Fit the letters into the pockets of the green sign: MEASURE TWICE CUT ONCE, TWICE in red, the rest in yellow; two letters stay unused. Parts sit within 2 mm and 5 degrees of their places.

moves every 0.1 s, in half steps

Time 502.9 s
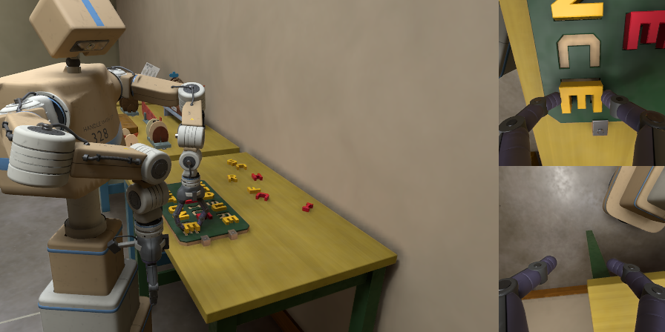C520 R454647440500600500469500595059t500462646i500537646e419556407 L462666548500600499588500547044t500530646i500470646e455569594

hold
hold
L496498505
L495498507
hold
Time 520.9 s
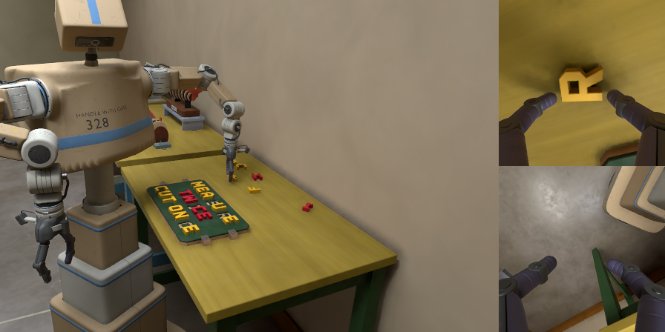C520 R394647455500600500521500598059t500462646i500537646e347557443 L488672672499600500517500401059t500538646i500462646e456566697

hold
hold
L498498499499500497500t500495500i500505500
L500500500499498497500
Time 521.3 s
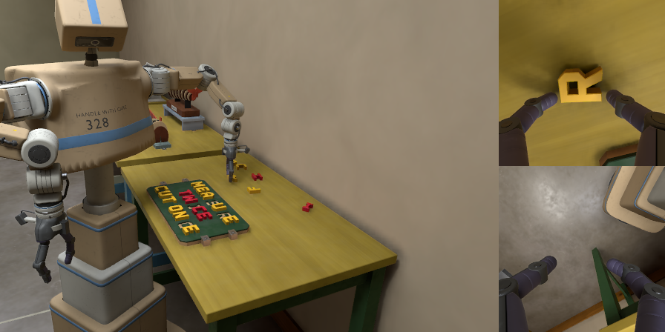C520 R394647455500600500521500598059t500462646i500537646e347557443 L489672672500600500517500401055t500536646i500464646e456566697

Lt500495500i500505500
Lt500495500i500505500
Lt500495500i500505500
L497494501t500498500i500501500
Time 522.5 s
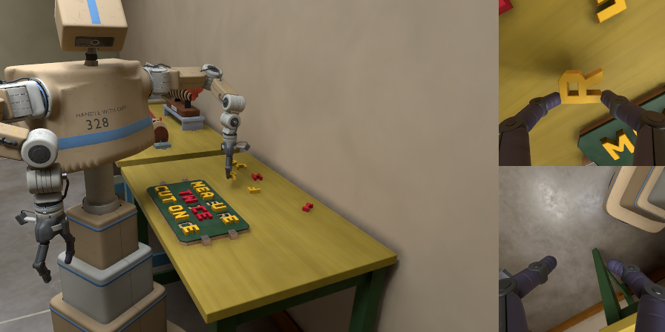C520 R394647455500600500521500598059t500462646i500537646e347557443 L488661651501600500488500401044t500529646i500469646e462565693

L495496367499556502500e592496409
L494498365499556502500e590492393
L496498366500554500500
L494498365498554499500
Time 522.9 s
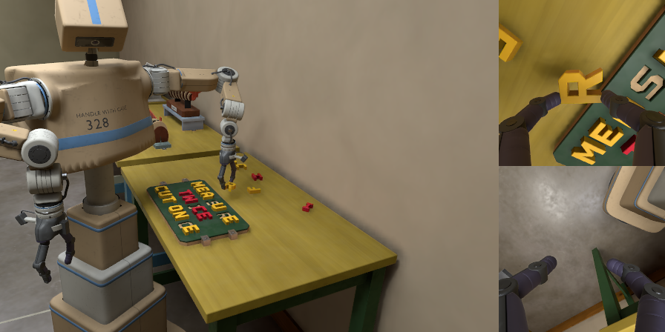C520 R394647455500600500521500598059t500462646i500537646e347557443 L488661622500600500450500414044t500530646i500469646e481564672

L494496363497556501500
L496496366499554502500
L495502367500554500500
L495508378498550499500
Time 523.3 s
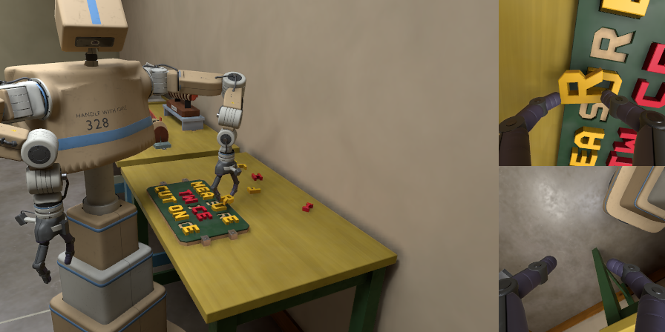C520 R394648455500600500521500598059t500462646i500537646e347557443 L487662594499600500420500440044t500530646i500469646e489565643

L494514408498538499500
L497518441498524499500
L499516474498512499500
L500512494
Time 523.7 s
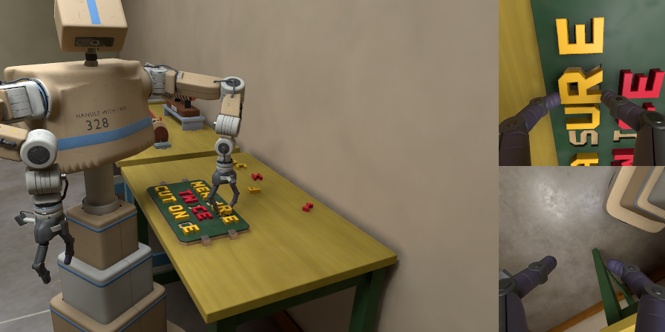C520 R394648454500600500521500598059t500462646i500537646e347557443 L487665583499600500412500453044t500530646i500469646e489568629

L499506502
L499500504498500499500
hold
hold
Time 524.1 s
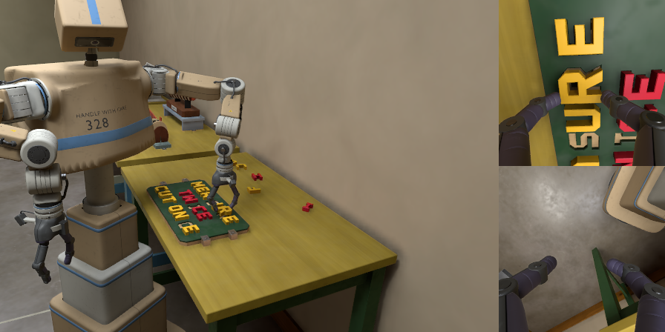C520 R394648455500600500521500598059t500462646i500537646e347557443 L487666583500600499412499453044t500530646i500469646e489568629

hold
hold
L500498504
L500500506
hold
L499498504
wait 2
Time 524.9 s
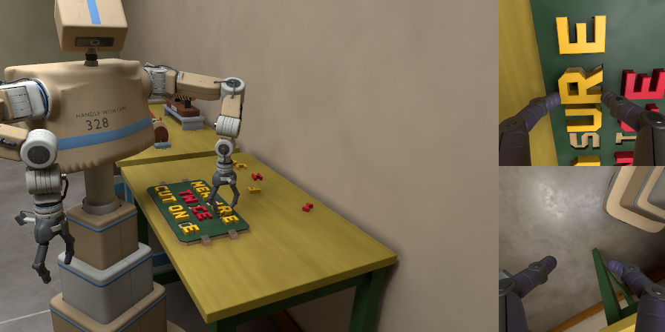C520 R394648455500600500521500598059t500462646i500537646e347557443 L487666583500600499412499453044t500530646i500469646e489568630

L497498501497500497500
L496500500491500495500
L495504502491498495500
L497506503
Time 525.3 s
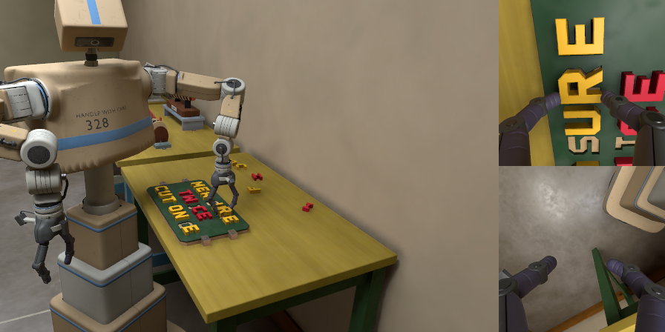C520 R394647455500600500521500598059t500462646i500537646e347557443 L486667583503600495412500453044t500530646i500469646e489569632

L497508501498500499500
L497508501
L499506502
hold
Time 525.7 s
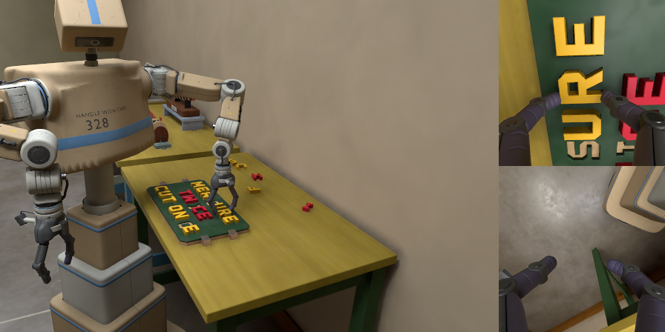C520 R394648455500600500521500598059t500462646i500537646e347557443 L487669583503600495412500453044t500530646i500469646e489570632

hold
hold
Lt500493499i500511498
L497498503t500501500i500501500
Lt500502500i500498500
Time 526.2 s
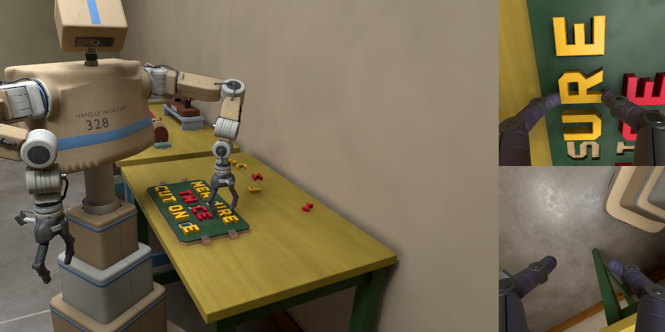C520 R394648455500600500521500598059t500462646i500537646e347557443 L486669583503600495412500453045t500531646i500469647e489570632

L499496504t500504500i500496500
L499490502t500506500i500494500
L499480502t500506500i500494500
L501470503500494500500i500497500
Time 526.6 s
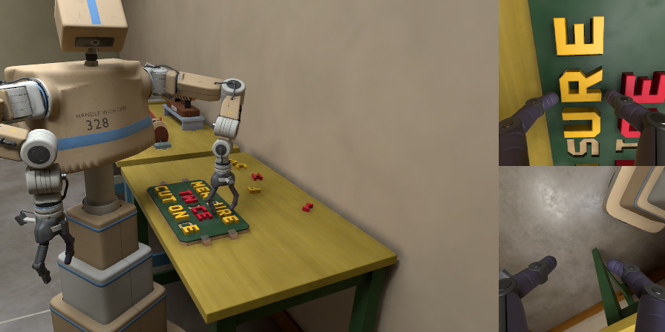C520 R394648455500600500521500598059t500462646i500537646e347557443 L486667583503600495412500453057t500537646i500463647e489569632

L507466505498482499500t500501500
L516470508496458499500
L526476510494434498500e501486513
L534486513494416500500e500498517
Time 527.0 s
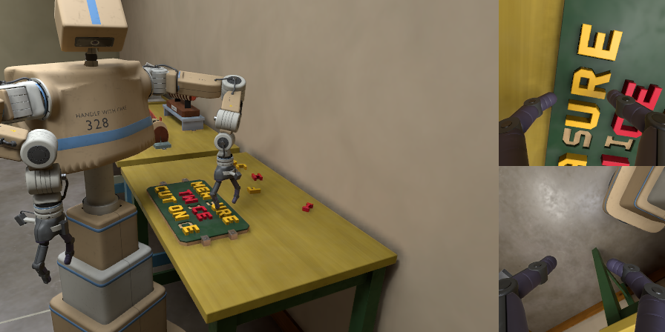C520 R394648455500600500521500598059t500462646i500537646e347557443 L490661584505600493429499430059t500538646i500462647e490566636

L537494514491408501500e499508519
L541498516489402500500
L539498515487402501500
L541496516485402501500
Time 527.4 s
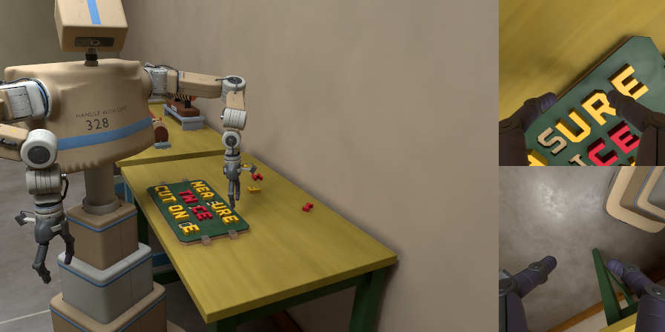C520 R394648455500600500521500598059t500462646i500537646e347557443 L498661586510599491490492401059t500538646i500462647e490568641

L539498517485404501500
L537498514484404502500
L539498515483404504500
L539498515481404504500
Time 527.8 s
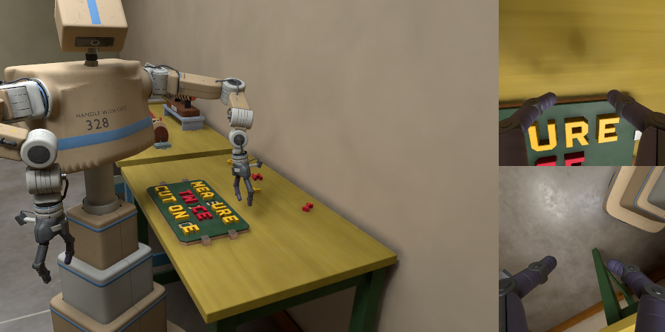C520 R394647455500600500521500598059t500462646i500537646e347557443 L507661589515598489556482419059t500538646i500462647e489571646

L539498515481404504500
L538498512479406505500
L537498514477406504500e497506514
L539498515476404506500
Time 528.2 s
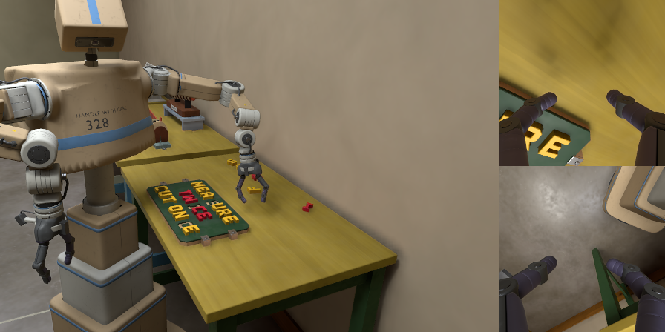C520 R394647455500600500521500598059t500462646i500537646e347557443 L516661592520597486595477477059t500538646i500462647e488573650

L539496515476406506500
L539498515474406507500
L537498514474408507500
L537498514471406508500
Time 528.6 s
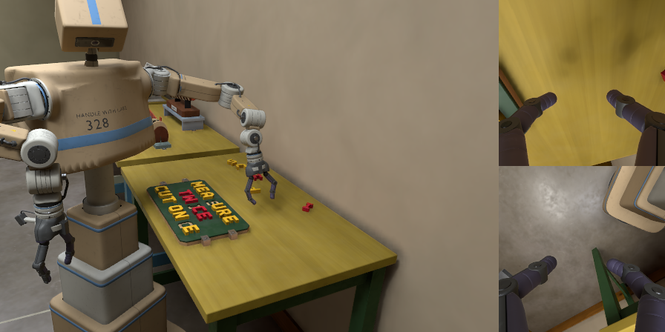C520 R394647455500600500521500598059t500462646i500537646e347557443 L525661595525596484587485546059t500538646i500462647e487576652

L537498514471408508500
L539498515470410510500
L539496515469408509500
L537496514467408509500
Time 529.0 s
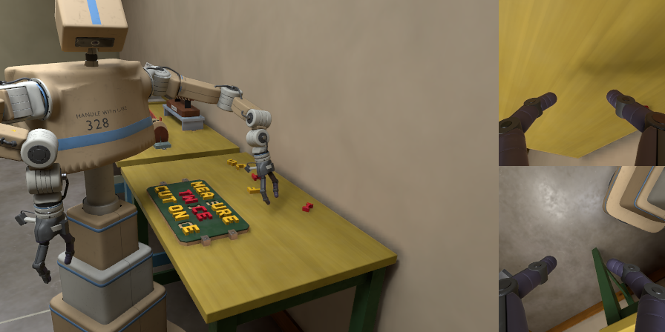C520 R394647455500600500521500598059t500462646i500537646e347557443 L534661597529594482539506592059t500538646i500462647e485579654

L537498514466410511500
L537498514465410512500
L538498512463410512500e497510497
L538498512462412511500
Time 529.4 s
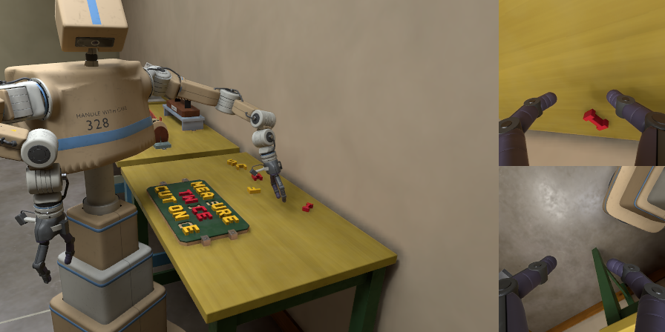C520 R394647455500600500521500598059t500462646i500537646e347557443 L542661600534592479473530591059t500538646i500462647e484582655

L537498514461412513500
L537496514461414513500
L539496515460412515500
L537498514458414514500
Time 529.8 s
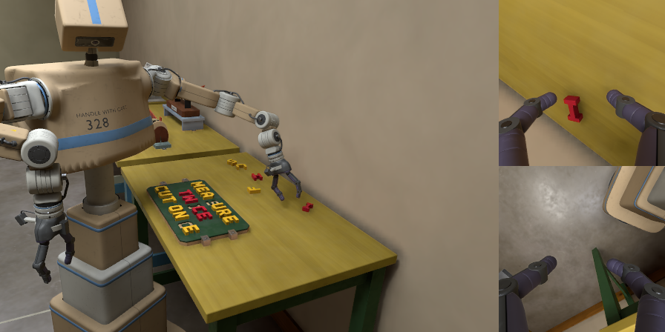C520 R394647455500600500521500598059t500462646i500537646e347556443 L551661603539589477423545546059t500538646i500462647e483586654

L538498512458414516500
L537498514456414515500
L536496512456416515500
L537496514455416517500
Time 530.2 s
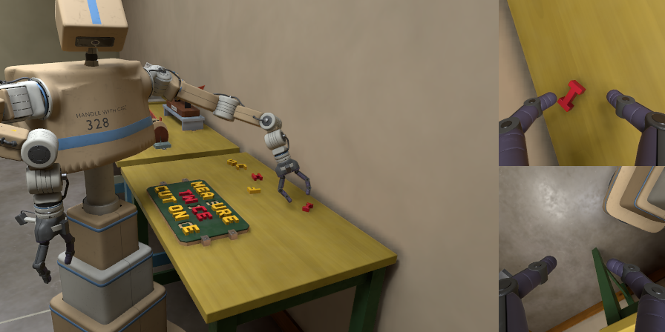C520 R394647455500600500521500598059t500462646i500537646e347556443 L560661605543586475410538478059t500538646i500462647e483589651

L537498514453418516500
L536506514453420516500
L534512513456426515500
L527518508465444512500
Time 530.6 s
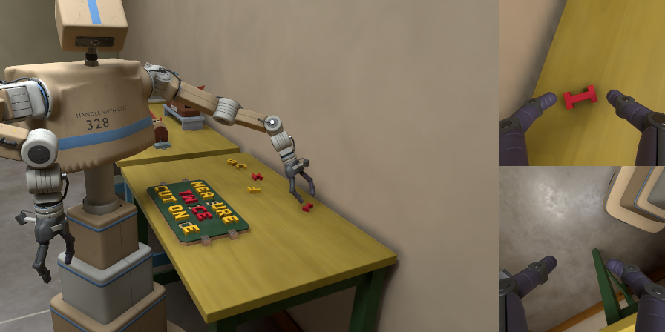C520 R394647455500600500521500598059t500462646i500537646e347556443 L568663608548583472437510423059t500538646i500462647e483591645

L517522506478464507500
L509516505491482501500
L499514504498494499500
L491508501
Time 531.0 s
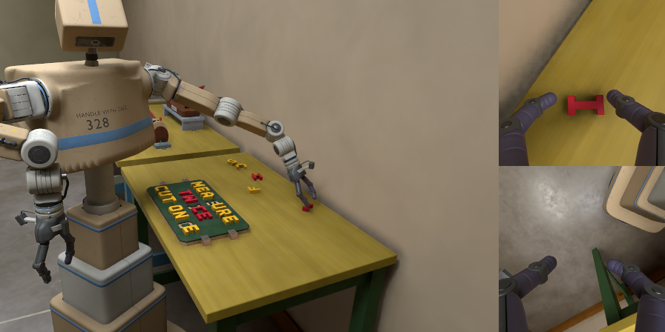C520 R394647455500600500521500598059t500462646i500537646e347556443 L571667609550582472451500413059t500538646i500462647e485589635

L490502498500500500500
hold
hold
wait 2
L496500500
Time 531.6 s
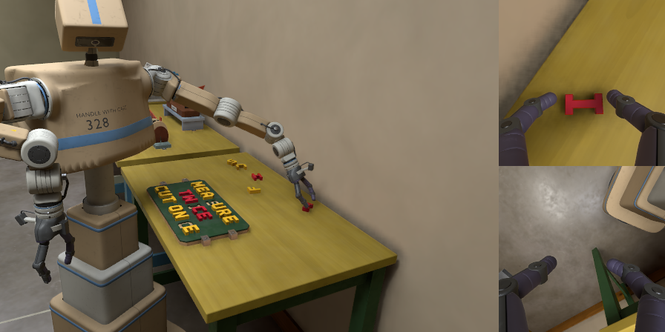C520 R394647455500600500521500598059t500462646i500537646e347556443 L571668609549582472451500413059t500538646i500462647e485589635

L493508497500502500500e497504490
L489514494e495508492
L482516495e491514496
L489510502e493516502
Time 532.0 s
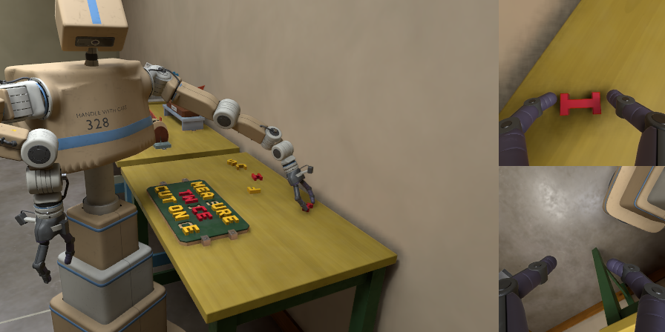C520 R394647455500600500521500598059t500462646i500537646e347556443 L570671608549583472450500413059t500538646i500462647e484591634

hold
L495496502
hold
hold
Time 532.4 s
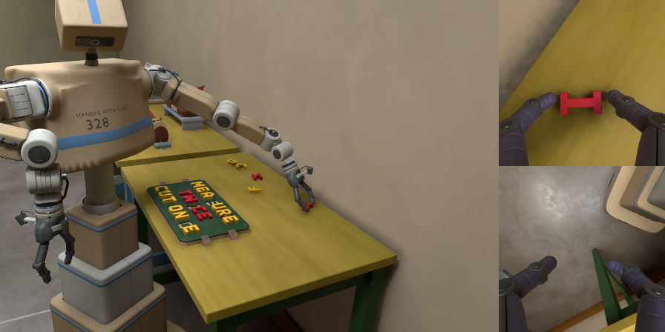C520 R394647455500600500521500598059t500462646i500537646e347556443 L570672608549582472450500413059t500538646i500462647e484592634

hold
hold
L497494503t500495500i500505500
L497496503
L495498502t500495500i500505500
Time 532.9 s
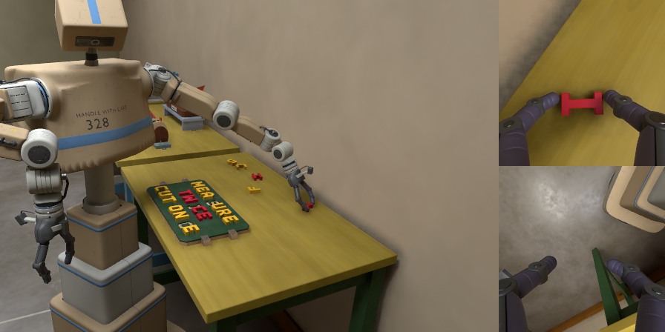C520 R394647455500600500521500598059t500462646i500537646e347556443 L570672608549582472450500413051t500534646i500466647e484591634

Lt500495500i500505500
Lt500495500i500505500
L496492499t500499500i500501500
L499480497499500497500t500495499i500508499
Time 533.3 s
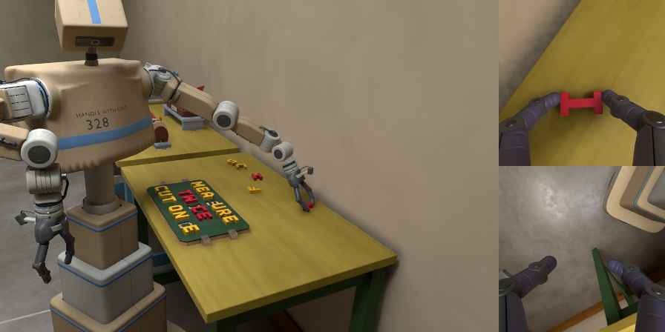C520 R394647455500600500521500598059t500462646i500537646e347556443 L571672608549582472450500413047t500531646i500467647e484592634

L499468502t500490497i500516496e507484503
L500456506503502497500t500486496i500521494e504490523
L481464504506506502500e499502542
L465472497509512504500t500486496i500521494e495506552
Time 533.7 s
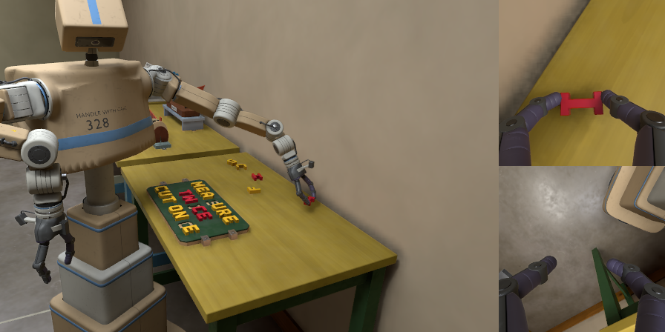C520 R394647455500600500521500598059t500462646i500537646e347557443 L570665608549583473448503415044t500530646i500469646e484591639

L446472496523530502500e495504554
L431468491539550500500
L416476489549566500500
L409488487554576504500
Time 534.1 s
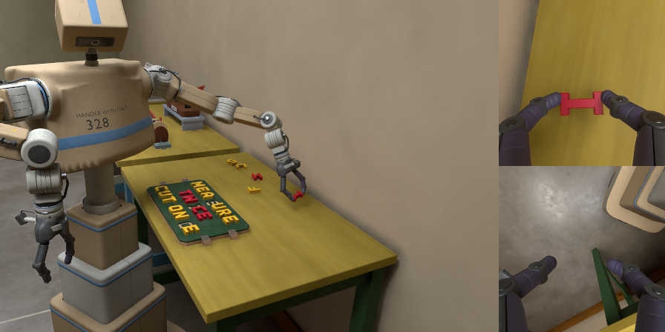C520 R394647455500600500521500598059t500462646i500537646e347557443 L555661607540590481421524444044t500530646i500469646e482591651

L405494485554582505500
L405492485552584509500
L404492487549586512500e515476472
L408492484546586515500e522458465
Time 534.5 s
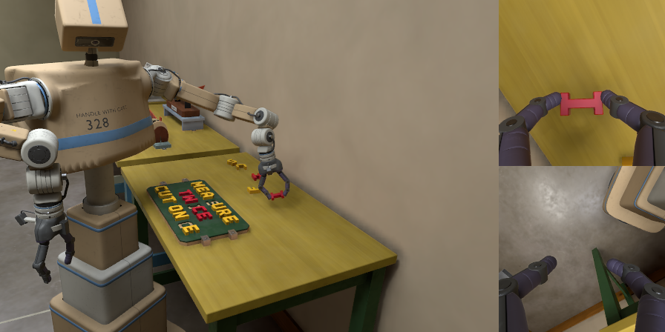C520 R394647455500600500521500598059t500462646i500537646e347556443 L535661604527596495404528509044t500530646i500469646e484588650

L408494484542586518500e525450458
L407494486540586524500e523444451
L407494486537588527500e519442443
L409492487532588529500e517440438
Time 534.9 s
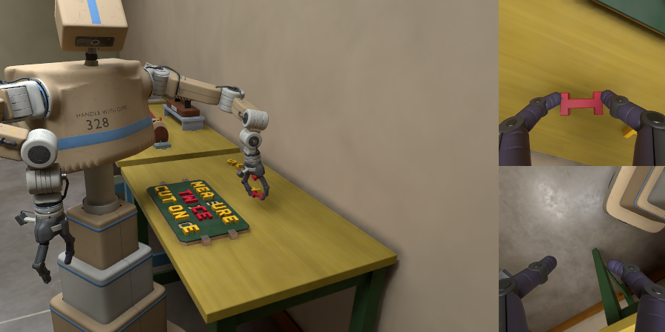C520 R394647455500600500521500598059t500462646i500537646e347556443 L515661602513599511427502569044t500530646i500469646e488578642

L408494484530588533500e511442427
L408494484527588536500e505442419
L406494481523590541500e499436408
L408494482520586544500e490442404
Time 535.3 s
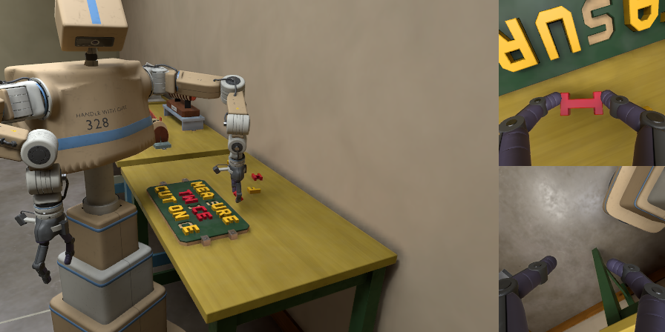C520 R394648455500600500521500598059t500462646i500537646e347556443 L495661600499597526484475595044t500530646i500469646e489566628

L408494484516586547500e484460408
L406494483511586549500e479482421
L406496483508584552500
L406498483507582554500
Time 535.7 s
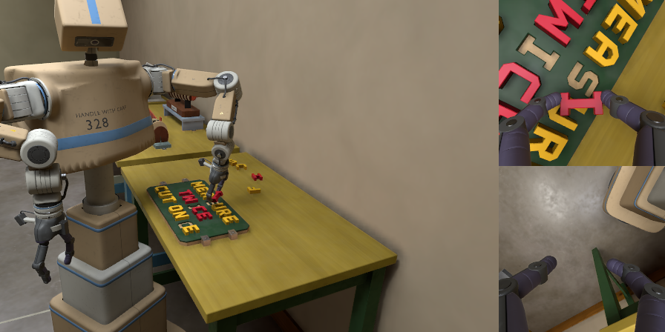C520 R394648454500600500521500598059t500462646i500537646e347556443 L475661597485591539550473582044t500530646i500469646e486561612

L411504485503576555500
L414510489501570554500
L436516493501550543500
L455520496499534530500
